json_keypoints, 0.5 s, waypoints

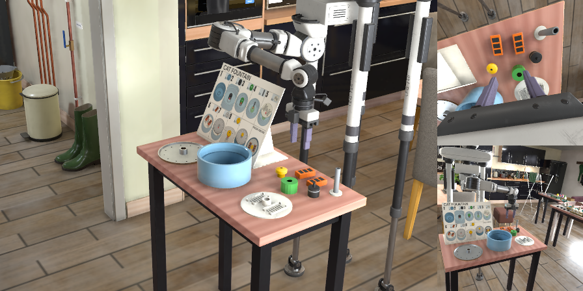R 473 346 952, 0 0 -100, -13 99 0, 54. Base. Camera 1495 1881 1763, -39 -82 -41, -91 42 1
{"arm": {"points": [473.0, 345.8, 1072.5, 478.2, 309.3, 952.3, 468.7, 383.1, 952.6]}, "base": [0.0, 0.0, 0.000]}

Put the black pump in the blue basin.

{"arm": {"points": [467.4, 436.9, 986.0, 474.1, 401.2, 865.7, 462.3, 474.7, 866.3]}, "base": [-0.1, 0.1, 0.000]}
